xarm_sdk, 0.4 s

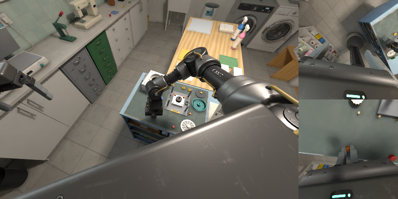R 388 -153 28, 0 0 -100, -34 -94 0, 13. L 411 280 453, 0 0 -100, 0 -100 0, 110. Base. Head -20 58. Camera 115 -23 743, 50 -18 -85, -34 -94 0
right.set_servo_cartesian([388.1, -152.7, 28.0, -179.8, 0.0, -19.7])
right.set_gripper_position(99)
left.set_servo_cartesian([410.6, 280.0, 452.6, 180.0, 0.0, 0.0])
left.set_gripper_position(850)
base.move(0.0, 0.0, 0.0)
head.move(-19.9, 58.0)

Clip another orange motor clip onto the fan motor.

right.set_servo_cartesian([394.3, -170.1, 80.3, -180.2, -0.1, -24.1])
right.set_gripper_position(0)
head.move(-19.8, 58.0)
